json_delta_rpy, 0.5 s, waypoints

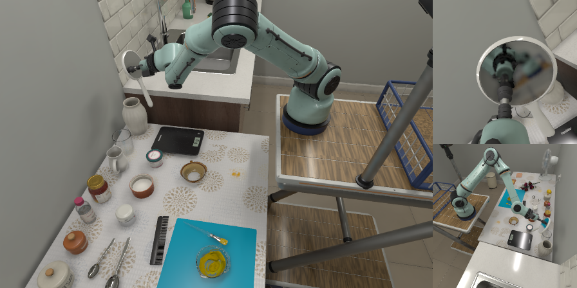R 934 -87 365, 92 -10 -38, -28 -85 -44, 0. Camera 468 782 879, 11 -71 -70, -99 -16 0

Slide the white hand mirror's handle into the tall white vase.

{"arm": {"position": {"x": 101.1, "y": -35.2, "z": -7.2}, "rotation": {"roll": -13.1, "pitch": -9.7, "yaw": 4.7}}}
